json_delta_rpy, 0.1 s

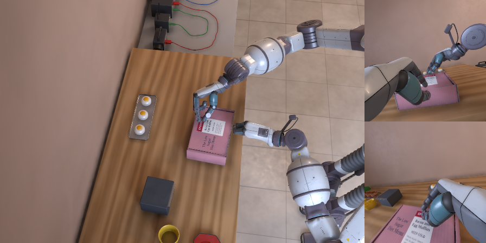R 746 -47 104, 7 74 -67, 100 -2 8, 0, tips 20 47 150, 27 68 156, 9 55 80. L 583 -8 95, 54 -38 -76, -84 -13 -53, 3, tips 21 -41 153, 24 -75 155, 9 -54 92. Base. Camera 696 956 1582, 7 -55 -83, -99 -12 -1

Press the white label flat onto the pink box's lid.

{"right": {"position": {"x": 1.0, "y": 0.3, "z": -3.7}, "thumb": {"thumb_x": 0.6, "thumb_y": 5.9, "thumb_z": -0.7}, "index": {"index_x": 0.8, "index_y": -5.4, "index_z": -1.7}, "middle": {"middle_x": 0.0, "middle_y": 1.0, "middle_z": -0.5}}, "left": {"position": {"x": 0.2, "y": 0.2, "z": -13.1}, "rotation": {"roll": -0.7, "pitch": -4.6, "yaw": -0.5}}}
